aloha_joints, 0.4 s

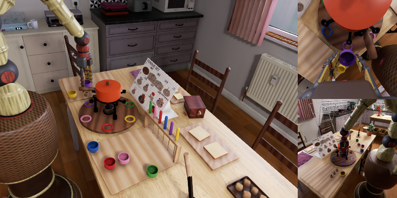R joints -1 0 37 110 0 34 66, 458 7 185, -1 -1 -100, -90 -43 1, 54. Torso joints 249. Base. Camera -230 -1028 927, 65 50 -57, 65 -75 7
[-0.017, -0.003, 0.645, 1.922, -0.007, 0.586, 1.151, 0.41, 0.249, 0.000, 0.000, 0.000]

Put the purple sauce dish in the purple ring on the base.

[0.005, 0.137, 0.749, 1.866, 0.002, 0.386, 1.122, 0.34, 0.249, 0.000, 0.000, 0.000]
